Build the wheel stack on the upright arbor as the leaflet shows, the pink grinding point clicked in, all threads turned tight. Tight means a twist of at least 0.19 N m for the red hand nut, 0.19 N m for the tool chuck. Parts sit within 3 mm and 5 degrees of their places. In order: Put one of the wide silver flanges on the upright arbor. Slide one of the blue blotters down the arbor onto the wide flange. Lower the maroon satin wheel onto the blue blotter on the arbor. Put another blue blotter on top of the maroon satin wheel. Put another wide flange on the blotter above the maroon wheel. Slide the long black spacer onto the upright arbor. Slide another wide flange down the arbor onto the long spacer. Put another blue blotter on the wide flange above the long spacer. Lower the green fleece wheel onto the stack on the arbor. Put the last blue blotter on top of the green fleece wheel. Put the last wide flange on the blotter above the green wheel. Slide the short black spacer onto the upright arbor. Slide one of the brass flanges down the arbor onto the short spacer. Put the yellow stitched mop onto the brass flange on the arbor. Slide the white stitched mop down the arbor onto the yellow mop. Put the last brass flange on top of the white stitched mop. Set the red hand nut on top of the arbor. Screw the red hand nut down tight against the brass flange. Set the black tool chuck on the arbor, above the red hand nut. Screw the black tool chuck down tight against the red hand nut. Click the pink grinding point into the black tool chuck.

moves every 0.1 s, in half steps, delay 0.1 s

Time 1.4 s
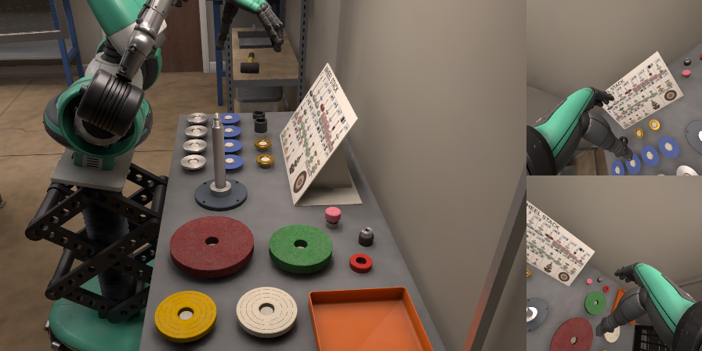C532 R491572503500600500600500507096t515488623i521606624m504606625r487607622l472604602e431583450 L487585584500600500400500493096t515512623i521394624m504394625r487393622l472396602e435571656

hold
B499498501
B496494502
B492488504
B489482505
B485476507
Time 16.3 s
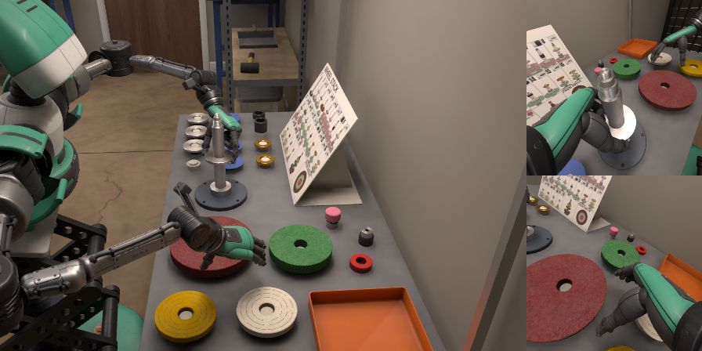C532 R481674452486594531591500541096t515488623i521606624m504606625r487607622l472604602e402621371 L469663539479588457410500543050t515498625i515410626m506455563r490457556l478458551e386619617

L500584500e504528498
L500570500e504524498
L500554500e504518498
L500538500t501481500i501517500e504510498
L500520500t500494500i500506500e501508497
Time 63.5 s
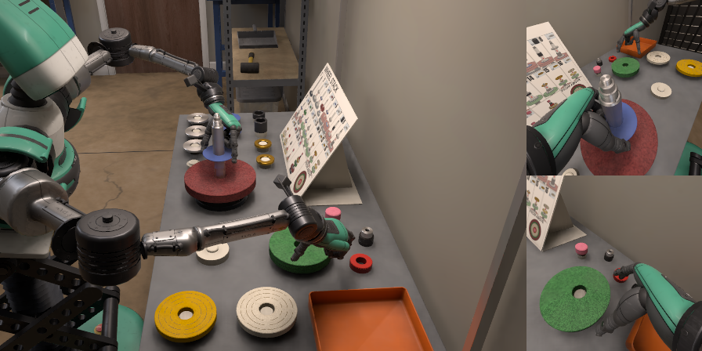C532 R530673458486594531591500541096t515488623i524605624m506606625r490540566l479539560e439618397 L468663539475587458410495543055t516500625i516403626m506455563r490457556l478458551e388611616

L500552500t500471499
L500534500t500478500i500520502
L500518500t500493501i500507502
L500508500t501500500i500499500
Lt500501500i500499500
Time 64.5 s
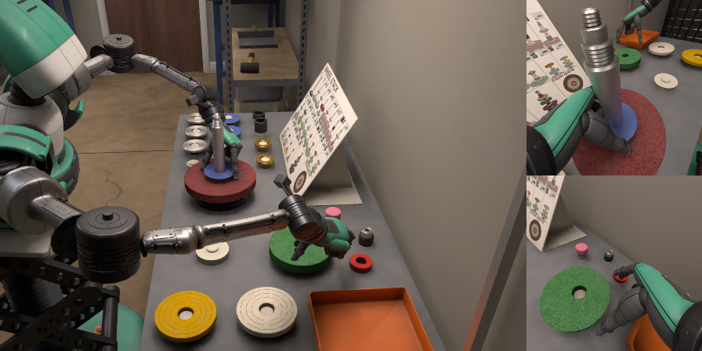C532 R530673458486594531591500541096t515488623i524605624m506606625r490540566l479539560e439618397 L468673538476587458410495543063t516505625i515399625m506455563r490457556l478459551e389615615

Li500497499m500500506r500503505
Lm500500506r500502505l501501506
Lm500500502r500501504l501500503
Lm500500503l500500503
Lm500500503r500500502l500500502
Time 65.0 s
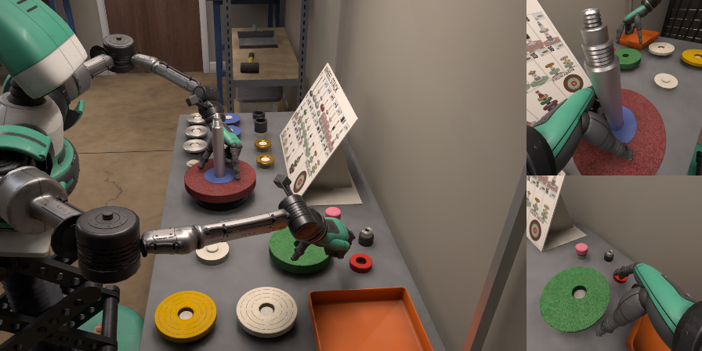C532 R530674458486594531591500541096t515488623i524605624m506606625r490540566l479539560e439618397 L468672538476587458410496543071t516512623i515395624m506457572r490460564l478460557e389615615

Lm500500504r500500502l501501502
L498498501t499500500l501500501
L500486509m500499503l501500501
L503472523
L499466550m500500499
L490470577t500498501i500502501e455496518
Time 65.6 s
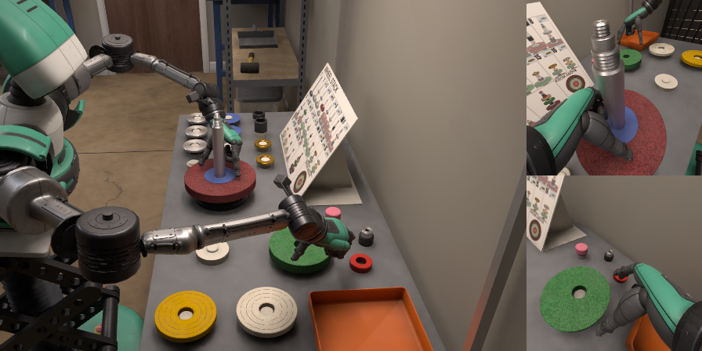C532 R530674458486594531591500541096t515488623i524605624m506606625r490540566l479539560e439618397 L469670541476587458410495543072t515513623i515395624m506456577r490460566l479461560e388614616

L480482596499500498500t500496501i500504501m500501498e446504521
L473492601t500488503i500512503m500500497r500500498l500500498e437510521
L466504601t500499501i500499500m500500499r500501500l500501500e439514518
L466506601499500498500e444512513
L464514601r500500501l500500501e445514510
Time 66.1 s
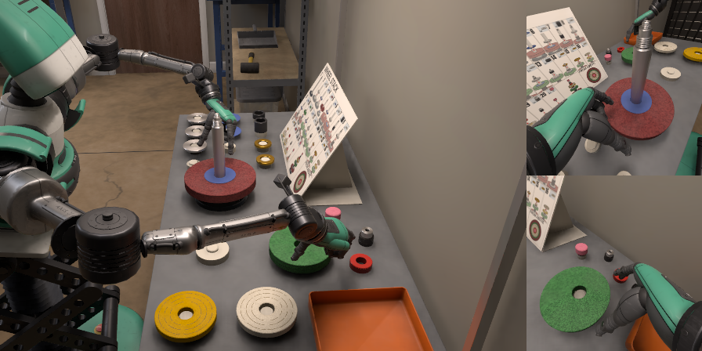C532 R530673458486594531591500541096t515488623i524605624m506606625r490540566l479539560e439618397 L464666564477587457410497542060t515505625i515403626m506456573r490460565l479461559e373616621

L464512601e452512507
L465510599500500500500i500499500e455506505
L465512599499500498500
L466512601
L465510599499502498500
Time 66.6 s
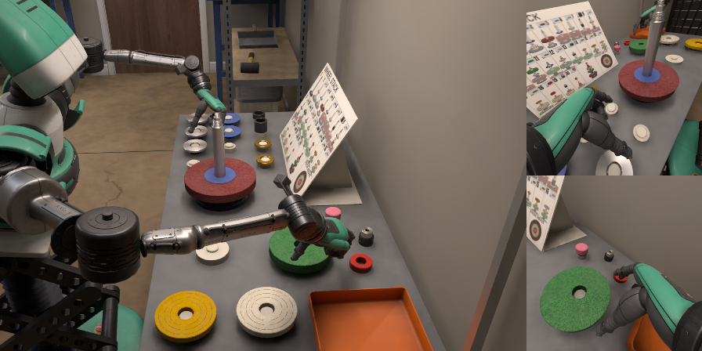C532 R530674458486594531591500541096t515488623i524605624m506606625r490540566l479539560e439618397 L455669590479587456409499542068t515510624i515397625m506456574r490460566l479461560e361619623

L469510588
L472512573
L482518539
L488520508
L495516496
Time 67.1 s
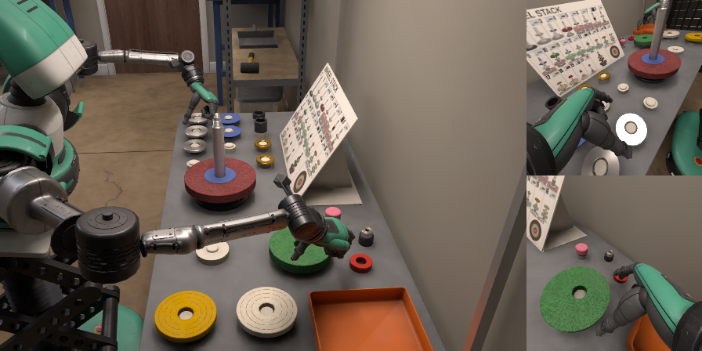C532 R530673458486594531591500541096t515488623i524605624m506606625r490540566l479539560e439618397 L447673611479587456410500543068t515510624i515397625m506456574r490460566l479461560e357620623

hold
hold
hold
L499498498
hold
hold
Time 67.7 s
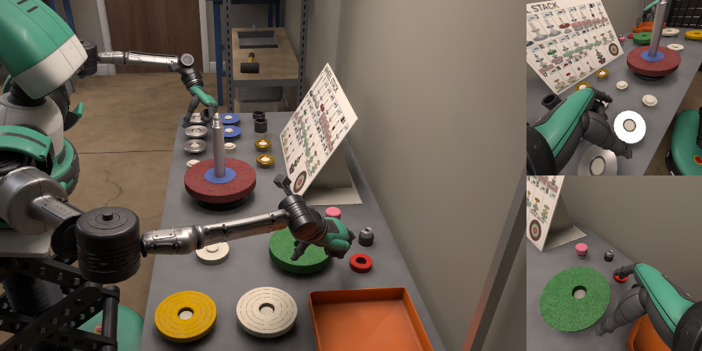C532 R530673458486594531591500541096t515488623i524605624m506606625r490540566l479539560e439618397 L447675610479587456410500543068t515510624i515397625m506456574r490460566l479461560e356620623

hold
L495518491
L491536482
L486546478
L486544478
L489542479
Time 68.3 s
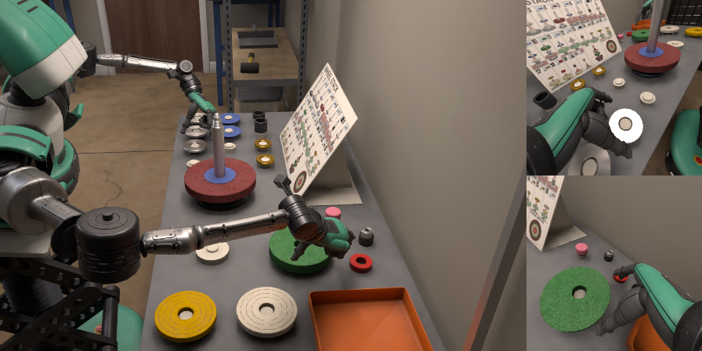C532 R530674458486594531591500541096t515488623i524605624m506606625r490540566l479539560e439618397 L445682606479587456410500543068t515510624i515397625m506456574r490460566l479461560e355621623

L491534482
L495518489
L498506496
hold
hold
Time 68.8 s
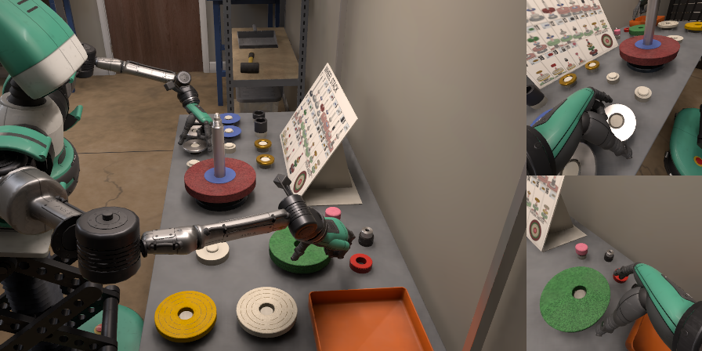C532 R530673458486594531591500541096t515488623i524605624m506606625r490540566l479539560e439618397 L443688603479587456410500543068t515510624i515397625m506456574r490460566l479461560e354622623

Lt500496501i500505501
Lt500490501i500510501
Lt500487500i500514500
Lt500490500i500511500
Lt500497500i499500500
Lt500494501i500507501m500500499r500500499l500500499
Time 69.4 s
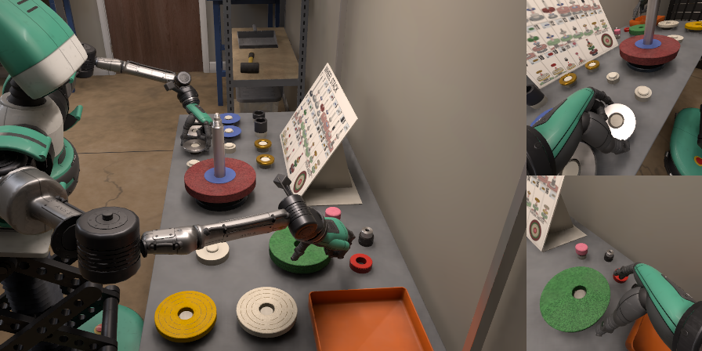C532 R530674458486594531591500541096t515488623i524605624m506606625r490540566l479539560e439618397 L443688603479587456410500543052t515500624i515408625m506456574r490460566l479461560e354622623

Lt501485502i501516501m500500497r500500497l500500497
Lt501478501i502524500l501500497
Lt501478500m500500497r500500497
Lt501477499i501523499m500500497r500500497l501499498
Lm500500497r500500497l500500498
Lm500500497r500500497l500500498
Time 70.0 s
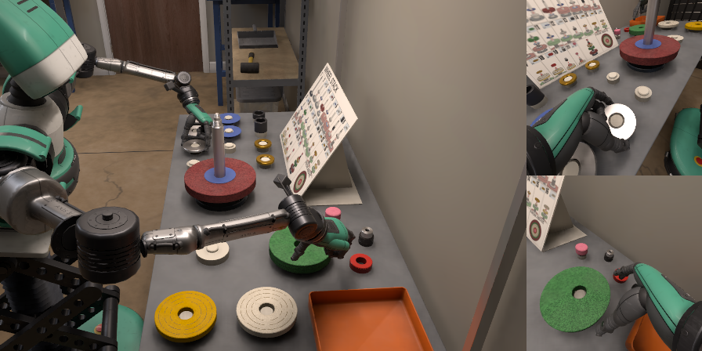C532 R530673458486594531591500541096t515488623i524605624m506606625r490540566l479539560e439618397 L443688603479587456410500543050t515498625i515410626m506456568r490460561l479460555e354622623

Lm500500497r500500497l500500498
hold
Lm500500497r500499497l500499498
L500496500
L500484500
L500466500m500499498r499499499l500499499
L499440498
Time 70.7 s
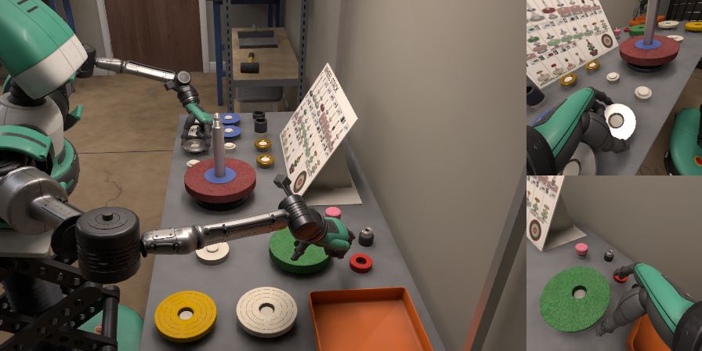C532 R530674458486594531591500541096t515488623i524605624m506606625r490540566l479539560e439618397 L443687603479587456410500543050t515498625i515410626m506456564r490459557l479459552e354622623

L503420492
L511412474r500498499
L519412454
L525416435500500500500
L528420427
